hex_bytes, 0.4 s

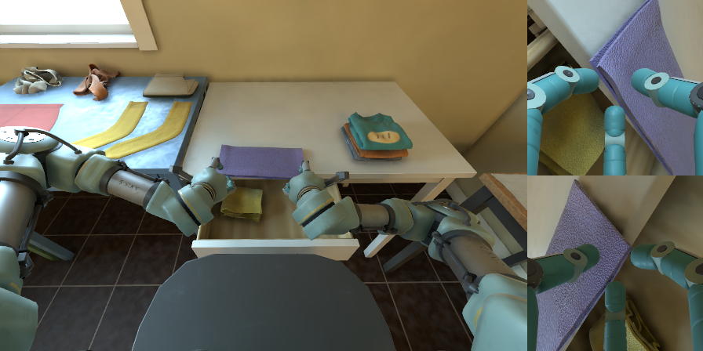R 111 469 397, 4 55 84, -3 84 -55, 29, tips 0 -22 147, 19 11 146, -20 12 147. L -128 469 408, 5 55 84, 2 -84 54, 29, tips 0 23 146, 19 -12 147, -19 -11 146. Base. Head 0 49. Camera 1295, 0 75 66, 100 0 0

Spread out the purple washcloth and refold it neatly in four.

8227E975A800800800CB380080080080080080080080080083C7D7743800800800CA2800800800800800800800800800800800800800800
